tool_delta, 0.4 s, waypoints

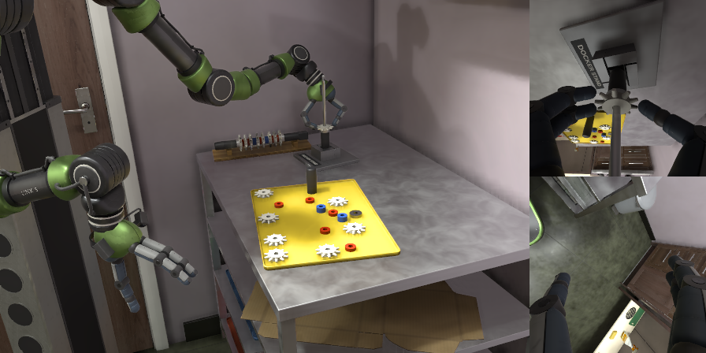R -226 531 772, 54 82 -18, 78 -57 -25, 126, tips 0 -75 146, 12 74 147, -12 74 147. L 153 528 1600, 4 94 -35, 100 -1 8, 50, tips 0 33 129, 12 -34 133, -12 -33 131. Base. Camera 1435, -3 39 92, 100 7 0

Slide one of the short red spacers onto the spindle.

R500500500i500500500m500500500 L499500491500500500497t500498500i500504498m500503500 B500500500
